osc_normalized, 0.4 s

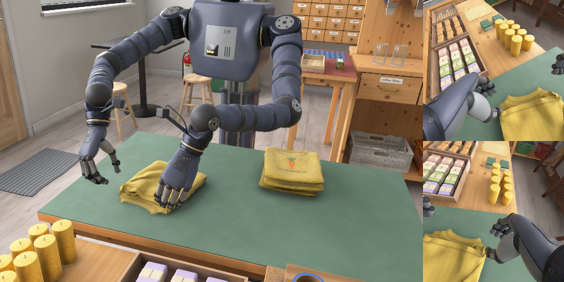R 672 -58 79, -21 38 -90, 96 -12 -27, 33, tips 14 23 124, 21 71 125, 4 71 125, -13 71 122, -28 73 110. L 671 126 79, -21 -37 -90, -96 -11 27, 33, tips 15 -23 124, 21 -71 125, 4 -71 125, -13 -71 122, -28 -73 109. Base. Camera 1295 556 583, -81 -40 -43, -45 89 3

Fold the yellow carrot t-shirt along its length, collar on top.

[-0.067, -0.053, 0.035, 0.077, 0.056, -0.440, 0.23, 0.006, -0.010, 0.000, 0.000, 0.012, 0.000, 0.000, 0.007, 0.000, 0.000, 0.016, 0.000, 0.001, 0.016, 0.000, -0.062, 0.052, 0.039, -0.076, 0.068, 0.437, 0.25, -0.001, 0.011, 0.000, 0.000, -0.006, 0.000, 0.000, -0.013, 0.000, 0.000, -0.006, 0.000, 0.000, -0.015, 0.000, 0.000, 0.000, 0.000]
